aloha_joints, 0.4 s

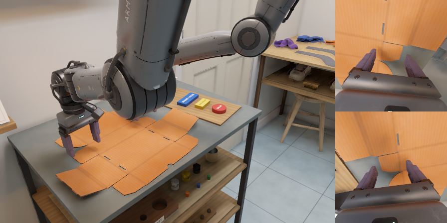R joints 16 -6 -10 61 3 -78 8, 506 -130 45, 0 4 -100, 0 100 4, 80. L joints 16 -7 -10 61 10 -78 1, 505 129 44, 0 -3 -100, 1 100 -3, 80. Torso joints 707. Base. Camera -131 468 522, 58 -66 -48, -76 -65 -2
[0.286, -0.125, -0.172, 1.063, 0.170, -1.360, 0.023, 0.85, 0.287, -0.102, -0.177, 1.070, 0.060, -1.361, 0.139, 0.86, 0.707, 0.000, 0.000, 0.000]

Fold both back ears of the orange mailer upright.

[0.333, -0.144, -0.135, 0.897, 0.148, -1.236, 0.032, 0.85, 0.330, -0.116, -0.149, 0.910, 0.046, -1.244, 0.134, 0.86, 0.707, 0.000, 0.000, 0.000]
